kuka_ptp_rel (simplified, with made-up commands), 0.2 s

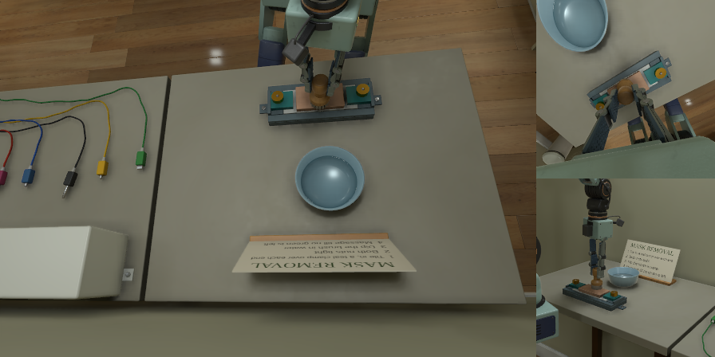R joints -9 5 8 129 -1 46 19, 355 97 102, 0 -1 -100, -1 -100 1, 30. Torso joints 271. Base. Camera 706 162 594, -27 -21 -94, -27 95 -14

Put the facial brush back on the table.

GRIP(24.2)
